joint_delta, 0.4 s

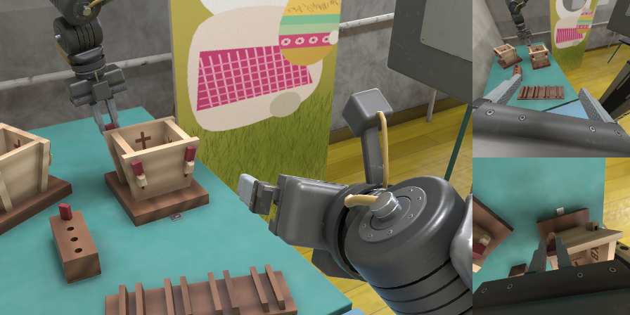R joints 94 44 -127 55 -71 26 8, 536 -537 141, -16 4 -99, -99 -8 15, 18. L joints 64 47 -55 104 -59 36 -142, 477 130 341, -19 -91 -38, -92 30 -26, 110. Torso joints 778. Base. Camera 718 487 617, -37 -79 -48, -90 43 0

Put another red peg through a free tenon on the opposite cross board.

R454494510494532490514482 L504496498494498501500500 T499 B500500500
